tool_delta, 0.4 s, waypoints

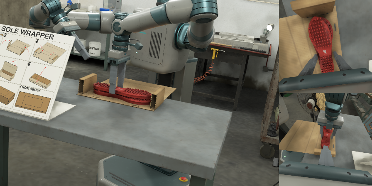R -190 309 1551, 66 72 -22, -31 0 -95, 0. L -49 421 1497, 0 100 1, -35 1 -94, 70. Base. Camera 1278, 3 27 96, 99 -12 0

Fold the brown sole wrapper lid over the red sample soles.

R500500500500500500501 L501501477 B500500500
